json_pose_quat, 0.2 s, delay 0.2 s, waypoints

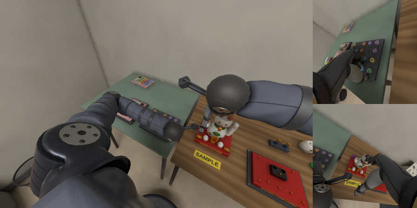R 433 84 270, 0 0 -100, 100 0 0, 96, tips 15 -12 123, 21 106 124, 4 106 125, -13 107 122, -28 104 102. L 405 240 46, 2 2 -100, -60 -80 -3, 13, tips 15 -27 125, 15 -67 126, 6 -43 74, -10 -40 66, -22 -39 59. Base. Camera 112 55 601, 53 49 -69, 67 -74 0
{"right": {"position": [0.433, 0.084, 0.270], "rotation": [0.000, 0.707, 0.707, 0.000], "gripper": 0.096, "thumb": [0.015, -0.012, 0.123], "index": [0.021, 0.106, 0.124], "middle": [0.004, 0.106, 0.125], "ring": [-0.013, 0.107, 0.122], "little": [-0.028, 0.104, 0.102]}, "left": {"position": [0.405, 0.240, 0.046], "rotation": [0.013, -0.948, 0.318, -0.007], "gripper": 0.013, "thumb": [0.015, -0.027, 0.125], "index": [0.015, -0.067, 0.126], "middle": [0.006, -0.043, 0.074], "ring": [-0.010, -0.040, 0.066], "little": [-0.022, -0.039, 0.059]}, "base": [0.000, 0.000, 0.000]}

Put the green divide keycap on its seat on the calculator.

{"right": {"position": [0.433, 0.086, 0.270]}, "left": {"position": [0.404, 0.238, 0.028], "rotation": [0.014, -0.955, 0.296, -0.003], "index": [0.016, -0.066, 0.126]}}
